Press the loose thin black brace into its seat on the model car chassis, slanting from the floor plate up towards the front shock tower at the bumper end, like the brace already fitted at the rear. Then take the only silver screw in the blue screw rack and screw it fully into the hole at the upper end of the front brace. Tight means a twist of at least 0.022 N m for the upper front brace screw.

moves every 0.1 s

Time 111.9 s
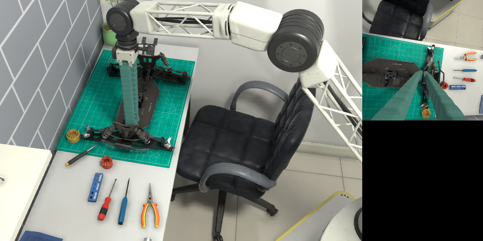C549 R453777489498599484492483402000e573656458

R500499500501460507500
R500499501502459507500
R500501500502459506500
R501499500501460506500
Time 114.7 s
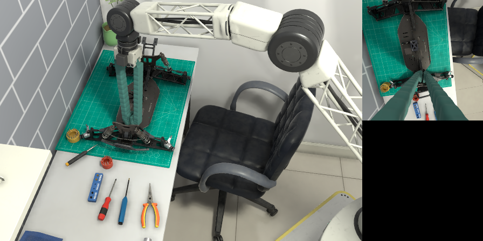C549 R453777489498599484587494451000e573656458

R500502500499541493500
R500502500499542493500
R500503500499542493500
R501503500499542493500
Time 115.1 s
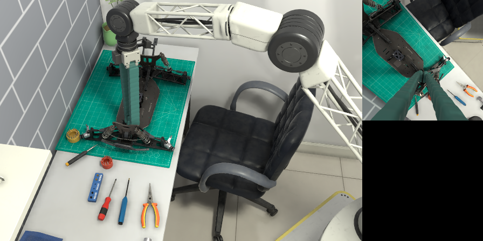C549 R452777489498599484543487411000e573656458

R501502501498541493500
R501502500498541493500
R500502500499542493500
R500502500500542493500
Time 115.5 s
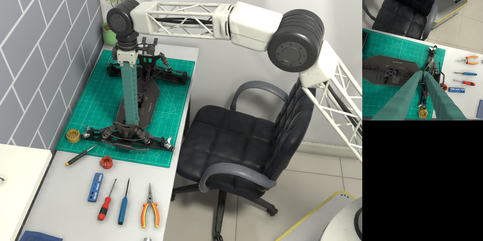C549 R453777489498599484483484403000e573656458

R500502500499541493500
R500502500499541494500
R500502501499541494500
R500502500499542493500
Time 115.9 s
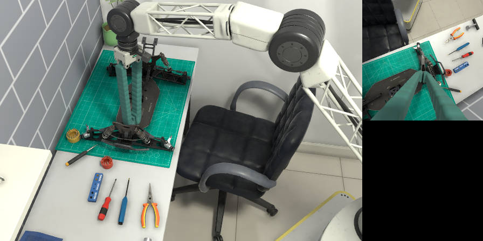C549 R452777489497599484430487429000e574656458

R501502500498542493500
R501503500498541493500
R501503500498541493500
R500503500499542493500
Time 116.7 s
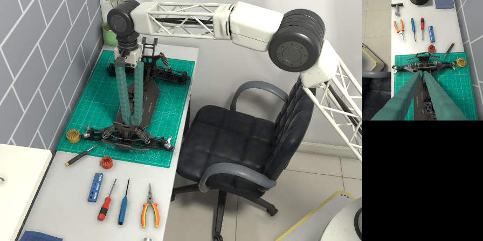C549 R453777489497599484409504541000e573656458

R500502500498542493500
R500502500499542493500
R501502500499541494500
R501503500499541494500
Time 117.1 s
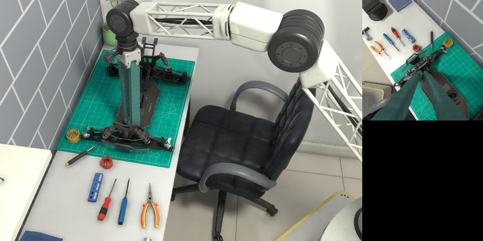C549 R452777489497599484448512585000e573656458

R501502501498542493500
R501502500498542493500
R501503500499542493500
R501502500499534494500
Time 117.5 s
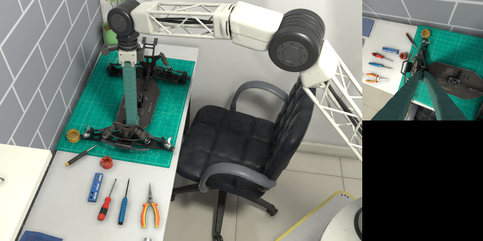C549 R453777489497599484506516599000e573656458

R500502500500518497500
hold
hold
R500500500
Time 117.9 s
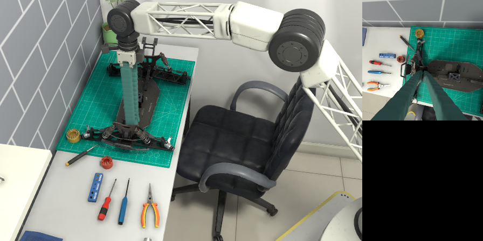C549 R453777489497599484515516598000e574656458

R500498500500497500500
R500498500500483502500
R500498500501468505500
R500499500501461507500
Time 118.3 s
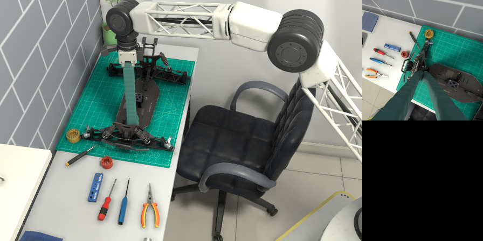C549 R453777489498599484483515597000e573656458

R500499500501459507500
R500500501501459507500
R500500500501459507500
R501499500501459506500
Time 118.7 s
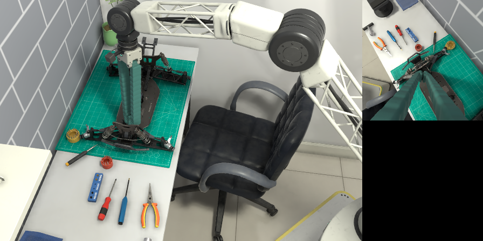C549 R453777489497599484429509570000e574656458

R501500500501459506500
R500500500501459507500
R500500500502466505500
R500500500506482501500
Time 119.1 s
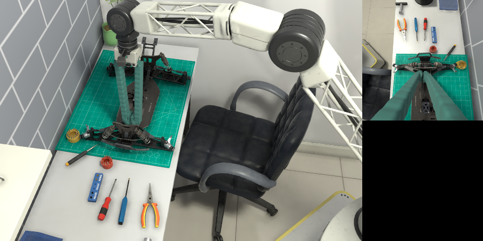C549 R453777490497599485404502528000e574656457

R500500499508495499500
R500499499509500499500
R500500499508493499500
R500499500505477500500
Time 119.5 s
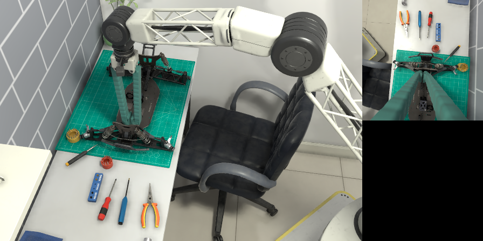C549 R452777489500600497401500515000e573654451

R501499500502464501500
R501499500500460501500
R500499500500461501500
R500503500500473501500
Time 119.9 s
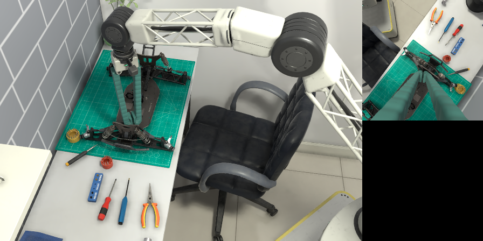C549 R452777489500600497408499460000e573654450

R501505500
R500504500500511500500
R500504500500530499500
R500503500500540498500
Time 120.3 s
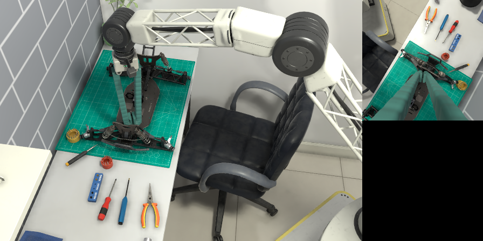C549 R453777489499600498403499474000e574653450

R500503500500542499500
R500503500500543499500
R500503500499543499500
R500503500499542499500
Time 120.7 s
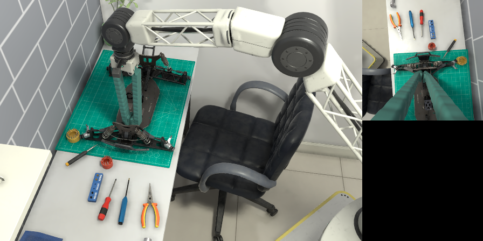C549 R453778489500600497409501542000e574653450

R500503501500542499500
R499501501500530499500
R499498500
R500498500500492500500
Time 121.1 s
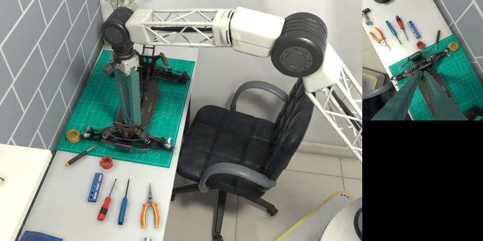C549 R452777489500600497427502568000e573654450

R500498500500473501500
R500499500500462501500
R501499500500459501500
R500500500500459501500
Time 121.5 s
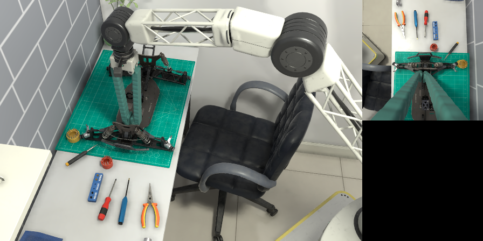C549 R453777489500600497404501527000e573654450

R500499500500459501500
R500500500500459501500
R501500500500459501500
R501502500500470501500
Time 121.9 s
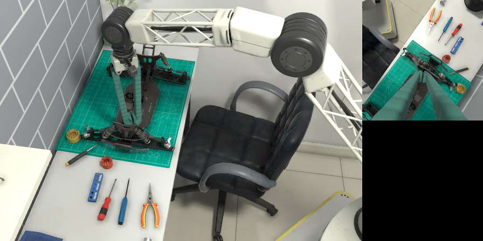C549 R453777489500600497406499467000e573654450

R500504500500486501500
R500504500500507500500
R500504500500527499500
R500504500500539499500
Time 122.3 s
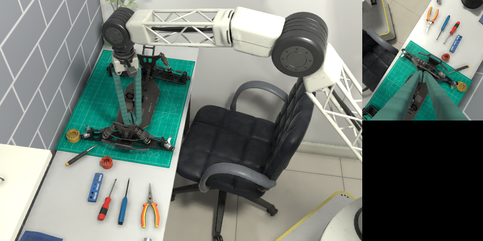C549 R453777489499600497404499472000e574653450

R500503501500542499500
R500503501500542499500
R500503501500542499500
R499503500500543499500
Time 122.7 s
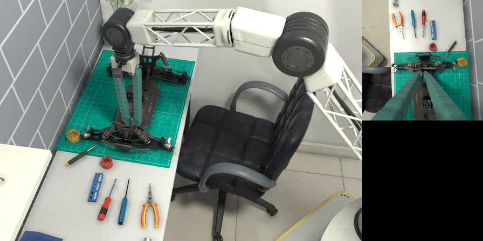C549 R453778489499600498408500539000e574653450

R499503500500543499500
R500501501500533499500
R500499501500517499500
R500498501500496500500
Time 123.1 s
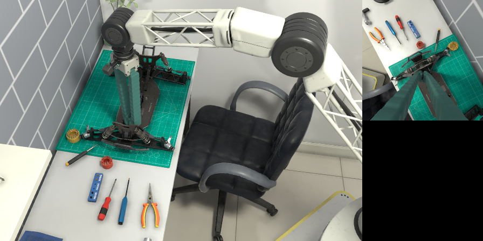C549 R453777489500600498428501569000e573653450

R500498500500476501500
R500498500500464501500
R500500500500460501500
R500500500500459501500
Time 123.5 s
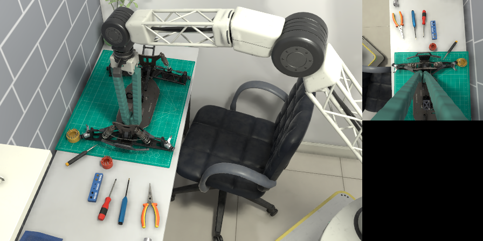C549 R453777489500600498403500523000e574653450

R500499500500459501500
R500500500500459501500
R500500500500459501500
R501501500500466501500
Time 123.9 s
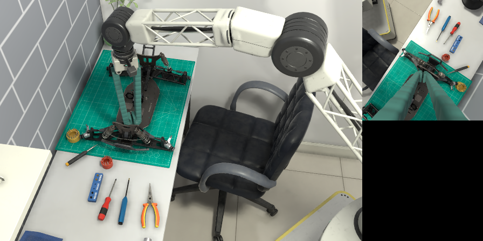C549 R452777489499600497407499464000e574653450

R501504500500482500500
R500504500500503500500
R500504500500524499500
R500503500500537499500
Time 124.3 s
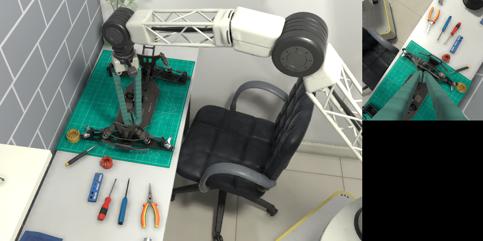C549 R453778489500600497403499477000e573653450

R500503501500541499500
R500503501500542499500
R500503501500542499500
R499503500500543499500
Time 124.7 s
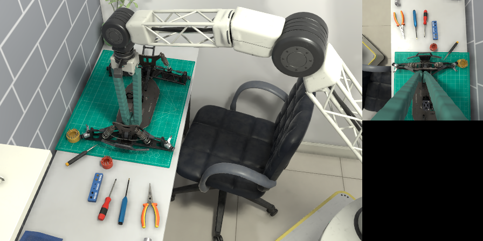C549 R453778489499600497407500536000e574653450

R499503500500543499500
R500503501500536499500
R500503501500520499500
R500503501500507500500
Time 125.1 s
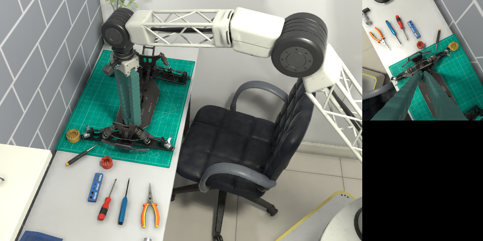C549 R453778489500600498428502570000e573654450

hold
hold
R500500501
R500497501500498500500
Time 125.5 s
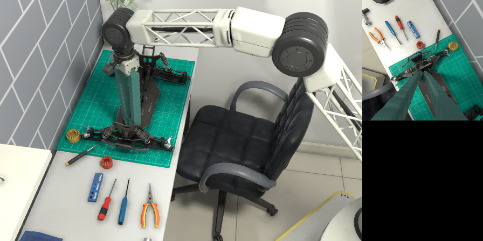C549 R453777489500600498428501570000e574653450

R500498501500484500500
R500498500500468501500
R500500500500461501500
R500499500500459501500
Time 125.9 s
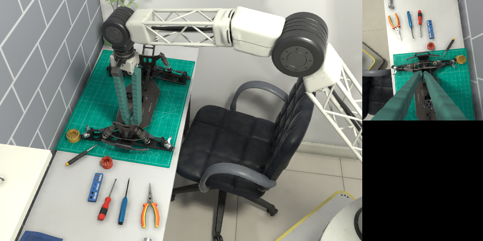C549 R453777489500600497405500531000e574653450

R500500500500459501500
R501499500500459501500
R501499500500459501500
R500500500500461501500
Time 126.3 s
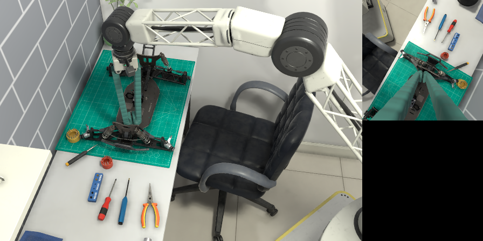C549 R453777489500600497404499471000e574653450

R500503500500474501500
R500505500500492500500
R500504500500514500500
R500504500500531499500
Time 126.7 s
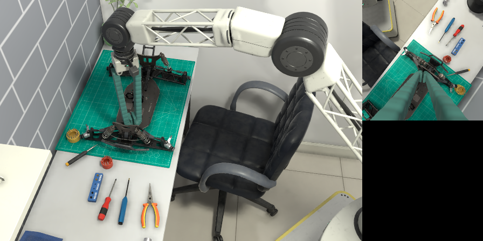C549 R453778489499600497407498464000e574653450

R500503500500540499500
R500503500500542499500
R500503500500542499500
R500503500500542499500
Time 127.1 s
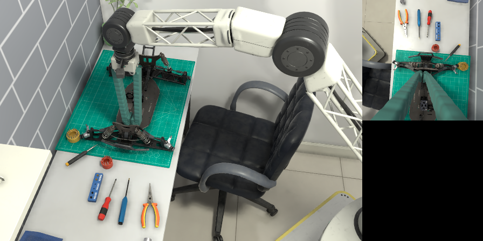C549 R453778489499600498404500529000e574653450

R500503500500543499500
R499503500499542499500
R499500501499529499500
R500498501500511499500
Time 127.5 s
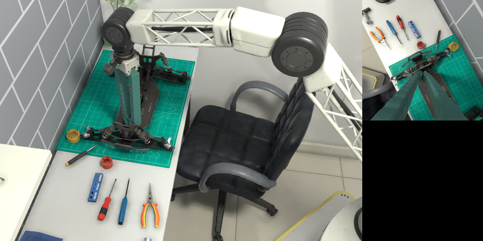C549 R453777489500600497428502569000e574653450

R500498500500489500500
R500498500500471501500
R500499501500462501500
R500499500500459501500
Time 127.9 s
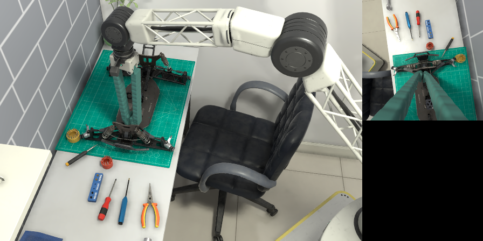C549 R452777489500600497406501533000e573654451

R500500500500459501500
R501499500500459502500
R501500500500459501500
R501499500501459501500
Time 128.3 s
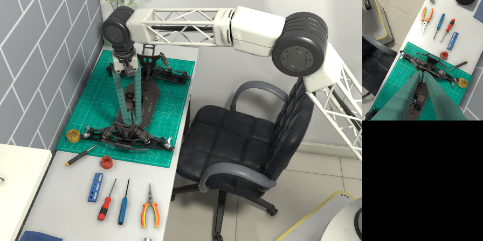C549 R453777489500600497402499481000e574653451

R499503500501471501500
R500504500
R500505500500510500500
R500503500499528499500
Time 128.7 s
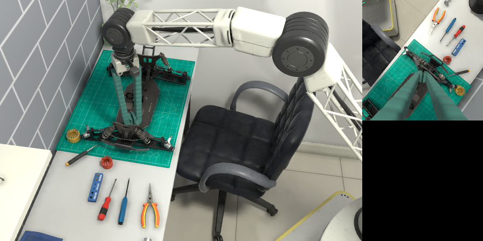C549 R453778489499600498406498467000e574653450

R500503500499539499500
R500503500500542499500
R500503500500542499500
R500503500500542498500
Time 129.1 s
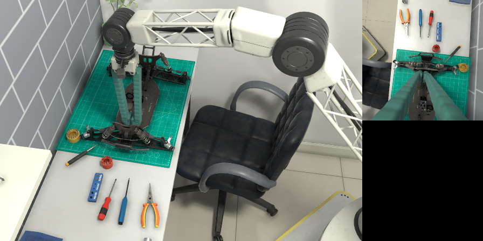C549 R453778489499600498402500518000e574653450

R500503501500542498500
R500503501500542499500
R500501501500532500500
R500498501500516500500
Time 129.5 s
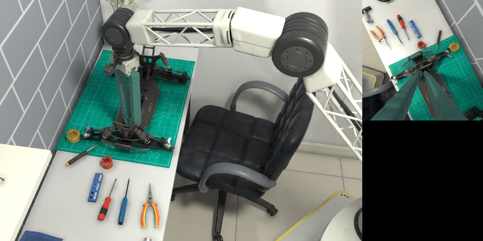C549 R453777489499600498428501569000e574653450

R500498501500494500500
R500498500500474501500
R500499500500463501500
R500499500500459501500
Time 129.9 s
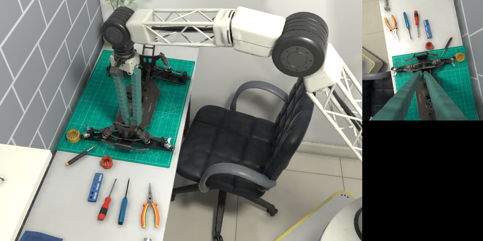C549 R453777489499600498407500536000e574653450

R500500500500459501500
R500499500500459501500
R500499500500459501500
R500500500500459501500
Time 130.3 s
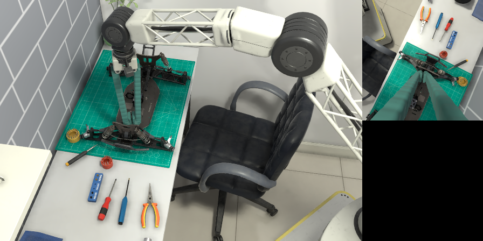C549 R452777489499600497403499476000e573654450

R501501500500468501500
R501504500500484500500
R500505500500505500500
R500504500500525499500
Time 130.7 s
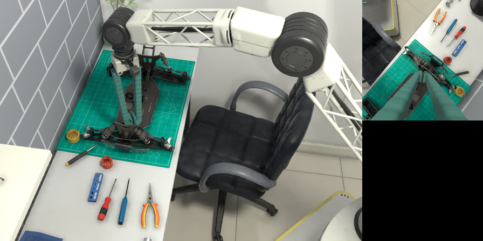C549 R453778489499600497407498464000e573653450

R500503500500538499500
R500503500500542499500
R500503500500542499500
R500503500500542499500
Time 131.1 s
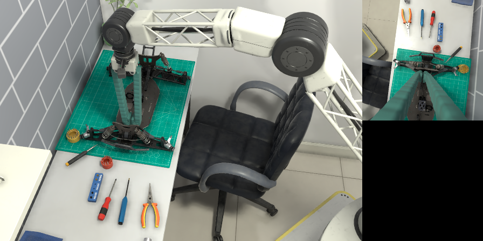C549 R453778489499600497403500523000e574653450

R500503500500542499500
R500503500500543499500
R500503500500535499500
R500503501500519499500
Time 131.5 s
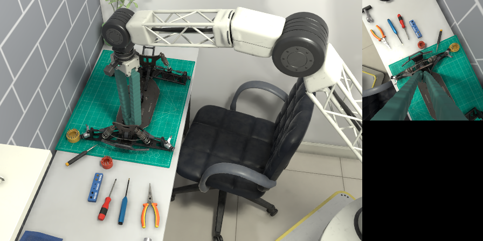C549 R453778489499600498427501569000e574653450

hold
hold
R500500500
R500497500500498500500
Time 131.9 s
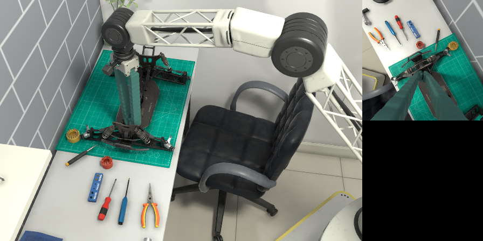C549 R453777489500600498428501570000e573654450

R500497500500484501500
R500498501500468501500
R500499501500460501500
R500501500500459501500
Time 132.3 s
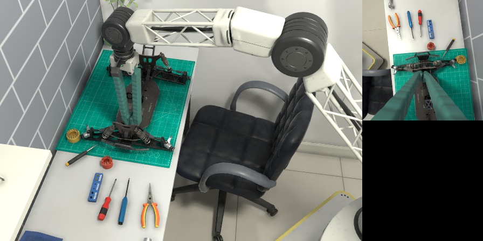C549 R452777489499600498405500530000e574653450

R501500500500459501500
R500499500500459501500
R500500500500459501500
R500500500500461501500
